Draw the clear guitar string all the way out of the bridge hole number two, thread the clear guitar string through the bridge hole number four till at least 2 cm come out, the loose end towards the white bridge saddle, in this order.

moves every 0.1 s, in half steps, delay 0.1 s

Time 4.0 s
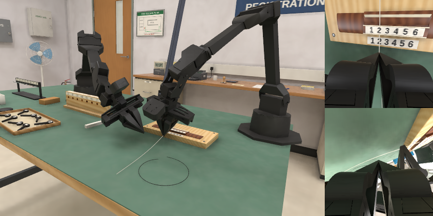C515 R488554398573552455567461563000 L504561406490597522578522441000

L472486460
L464486448
L459488444
L459488444
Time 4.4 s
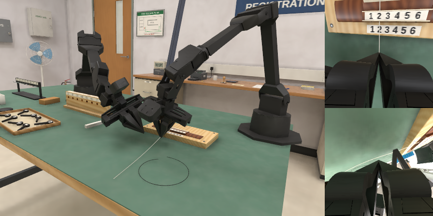C515 R488554398573552455567461563000 L501561401491597522577521440000

L465490452
L470490461
L479490473
hold
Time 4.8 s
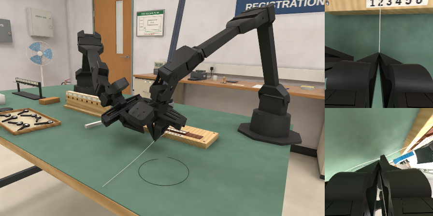C515 R488554398573552455567461563000 L497562394491597523578521441000

hold
hold
hold
L491486494499500504516
hold
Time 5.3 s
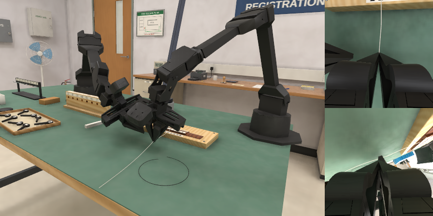C515 R488554398573552455567461563000 L497562394491597523578521441000

hold
hold
hold
L494482503
L500478512499498506500
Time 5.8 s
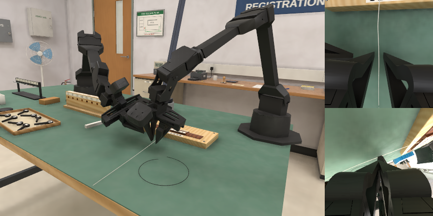C515 R488554398573552455567461563000 L497562394491597523578521441016

L506476523
L510472535
L513470540497500509500
L516472544
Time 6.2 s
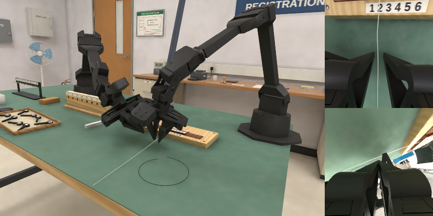C515 R488554398573552455567461563000 L499562397491597523578521441016

L518474543
L516474542499500506500
L512476534
L507476525
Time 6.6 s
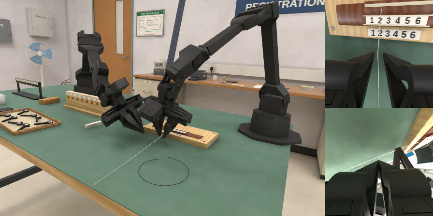C515 R488554398573552455567461563000 L503561404490597523578522441016

L503478514
hold
hold
hold
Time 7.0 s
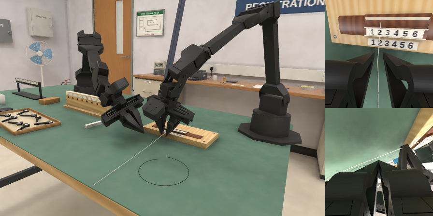C515 R488554398573552455567461563000 L504561406491597523577522441016

L492478501499500508497
L492478501499500508496
hold
L494478499499500506497
hold
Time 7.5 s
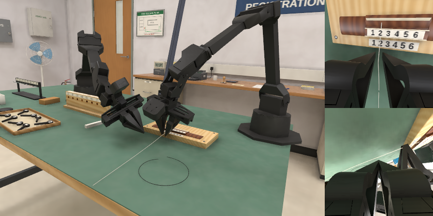C515 R488554398573552455567461563000 L504561407490597524577523441012

L493478497497500507497
hold
hold
L493480497
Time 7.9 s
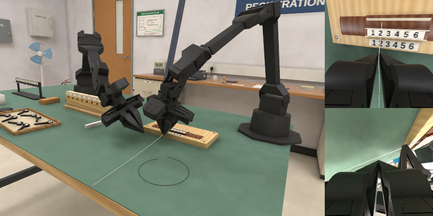C515 R488554397573552455567461563000 L504561407490597524577523441001

L490484490499500504500
L487488482498500502500
L483490475
L478492469
L476492468
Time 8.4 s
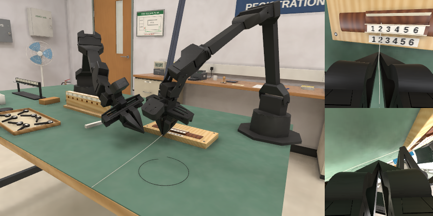C515 R488554397573552455567461563000 L503561405490597524577523441001

L474490470
L477490474
L480488477
hold
